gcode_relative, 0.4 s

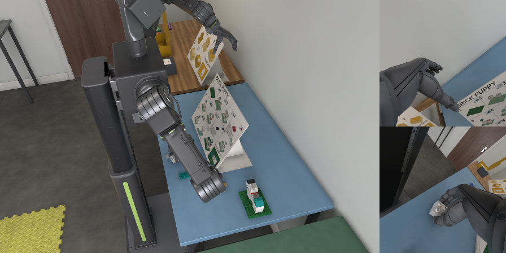R 128 -1 17, -1 0 -100, -25 97 0, 31, tips 13 17 105, 20 61 105, 5 61 105, -9 34 55, -18 33 50. L 435 189 431, 0 0 -100, -100 0 0, 81, tips 13 10 103, 18 -89 104, 3 -90 105, -11 -90 102, -24 -88 86. Base. Camera 41 -920 1020, 14 74 -66, 97 -23 -6

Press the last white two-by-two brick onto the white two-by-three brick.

T1 G91 G1 X1.0 Y-0.9 Z1.8 A0.0 B0.1 C-0.5 S13.3
T1 M100 (thumb) 1.0 12.1 -2.7
T1 M100 (index) -0.9 -5.6 -0.8
T1 M100 (middle) 0.0 -5.4 -1.6
T1 M100 (ring) 1.1 -0.1 -1.1
